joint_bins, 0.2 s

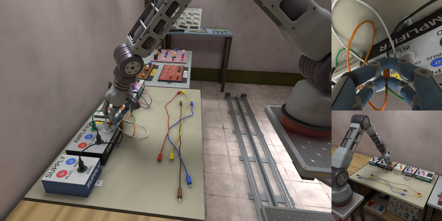R joints -4 45 98 -35 22 -25, 921 -13 93, 33 -20 -92, 51 86 0, 0, tips 18 -3 145, 18 6 146, -18 7 146, -18 -9 147. Torso joints 467. Base. Camera 659 655 514, 9 -86 -49, -99 -11 2

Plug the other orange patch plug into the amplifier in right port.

128 130 128 126 127 130 0 128 128 128 128 128 128 128 128 128 128 128 128 128 128 128 128
